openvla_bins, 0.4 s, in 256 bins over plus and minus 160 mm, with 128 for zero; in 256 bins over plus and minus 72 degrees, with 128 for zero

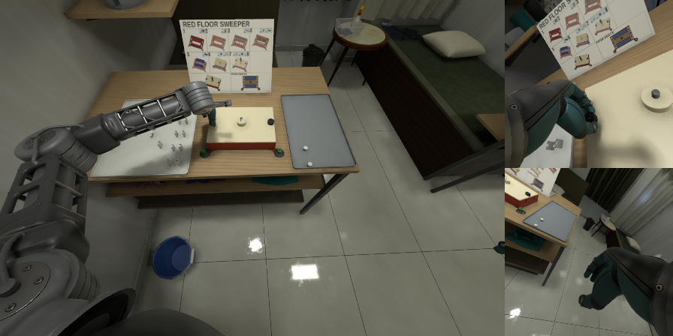R 498 185 317, 0 48 88, 20 -86 47, 36, tips 15 21 124, 24 72 126, 6 72 125, -10 41 66. L -167 -198 708, 0 48 88, 27 84 -46, 18, tips 17 -30 123, 24 -62 125, 6 -65 124, -10 -40 62. Base. Head 29 61. Camera 1443, 0 -48 -88

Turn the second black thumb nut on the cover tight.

128 128 128 128 128 128 96 128 128 128 128 128 128 128 128 128 128 128 128 128 128 128 128 163 191 9 127 133 131 128 125 129 128 127 129 128 127 125 128 128 128 128 128
